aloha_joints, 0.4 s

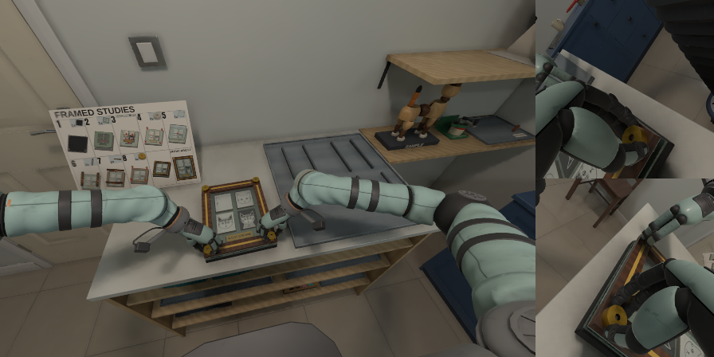R joints 50 52 -61 109 101 -62 -16, 390 -92 55, -1 0 -100, 2 100 0, 15, tips 11 25 104, 21 53 105, 4 53 105. L joints 79 54 -97 104 129 -42 -52, 384 89 55, 0 0 -100, 27 96 0, 16, tips 15 -26 104, 20 -54 105, 5 -54 105. Torso joints 311. Base. Head -12 42. Camera 107 -16 592, 68 -15 -72, -20 -98 1
[1.376, 0.935, -1.699, 1.813, 2.251, -0.735, -0.905, 0.19, 0.015, -0.026, 0.104, 0.020, -0.054, 0.105, 0.005, -0.054, 0.105, 0.867, 0.910, -1.063, 1.897, 1.765, -1.086, -0.280, 0.19, 0.011, 0.025, 0.104, 0.021, 0.053, 0.105, 0.004, 0.053, 0.105, 0.311, 0.000, 0.000, 0.000, -0.201, 0.742]

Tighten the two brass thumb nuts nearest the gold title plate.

[1.377, 0.716, -1.604, 1.519, 2.589, -1.444, -1.387, 0.01, 0.012, -0.047, 0.096, 0.019, -0.045, 0.102, 0.005, -0.043, 0.101, 0.718, 0.893, -1.008, 2.158, 1.023, -1.245, 0.935, 0.01, 0.017, 0.047, 0.096, 0.018, 0.041, 0.101, 0.004, 0.042, 0.100, 0.310, 0.000, 0.000, 0.000, -0.201, 0.741]
